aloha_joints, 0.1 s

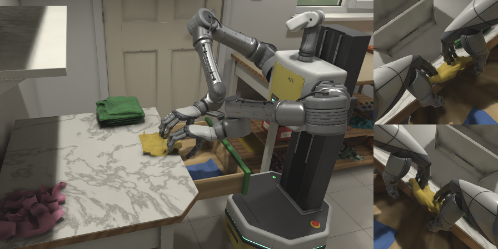R joints 117 28 -110 111 -152 68 -55, 645 67 799, 53 14 -84, 81 21 54, 65, tips 12 10 134, 25 91 135, 7 92 136, -11 92 131. L joints 94 69 -96 127 -164 57 -78, 643 158 800, 53 -13 -84, -82 20 -54, 64, tips 12 -11 134, 25 -91 135, 6 -91 135, -12 -92 131. Torso joints 477. Base. Camera 963 1097 1457, -30 -82 -49, -95 31 5
[1.644, 1.199, -1.670, 2.225, -2.858, 0.997, -1.366, 0.62, 0.012, -0.011, 0.134, 0.025, -0.091, 0.135, 0.006, -0.091, 0.135, -0.012, -0.092, 0.131, 2.036, 0.490, -1.922, 1.937, -2.645, 1.186, -0.959, 0.63, 0.012, 0.010, 0.134, 0.025, 0.091, 0.135, 0.007, 0.092, 0.136, -0.011, 0.092, 0.131, 0.477, 0.000, 0.000, 0.000]

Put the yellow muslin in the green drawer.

[1.639, 1.200, -1.663, 2.224, -2.857, 0.997, -1.371, 0.62, 0.012, -0.012, 0.134, 0.025, -0.090, 0.135, 0.006, -0.091, 0.135, -0.012, -0.091, 0.131, 2.032, 0.486, -1.922, 1.939, -2.658, 1.203, -0.950, 0.63, 0.012, 0.011, 0.134, 0.025, 0.091, 0.135, 0.007, 0.091, 0.136, -0.011, 0.092, 0.131, 0.477, 0.000, 0.000, 0.000]
